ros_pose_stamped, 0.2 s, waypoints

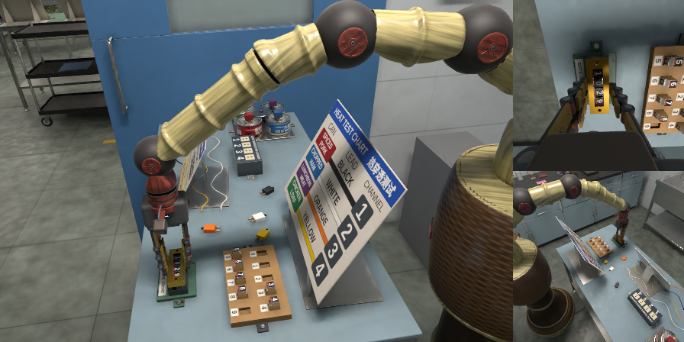R 737 350 914, -1 1 -100, -85 -53 0, 37. Base. Camera 274 880 1566, 36 -77 -52, -91 -40 -4
pose: {position: {x: 0.7371, y: 0.3498, z: 0.9136}, orientation: {x: -0.873, y: 0.487, z: 0.005, w: 0.001}}
gripper: {position: 0.0373}
base: {forward: 0.0000, left: 0.0000, turn_left: 0.000}

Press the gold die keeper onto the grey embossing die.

pose: {position: {x: 0.7371, y: 0.3498, z: 0.9056}, orientation: {x: -0.875, y: 0.484, z: 0.005, w: 0.003}}
gripper: {position: 0.0263}
